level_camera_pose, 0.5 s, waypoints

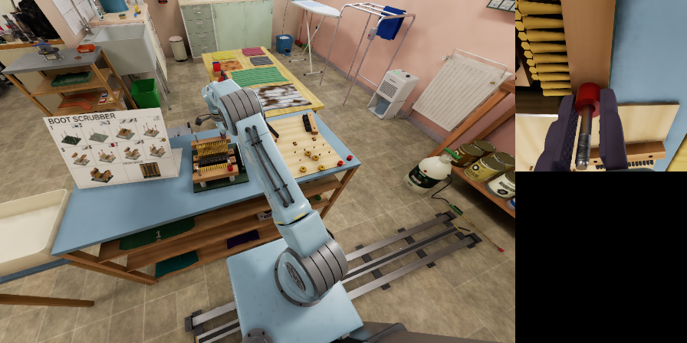R -171 562 681, 0 100 0, -49 0 87, 20. Base. Head -19 52. Camera 665, 0 78 62, 100 0 0
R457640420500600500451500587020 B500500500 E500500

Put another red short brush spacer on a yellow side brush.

R457640420500600500450500587035
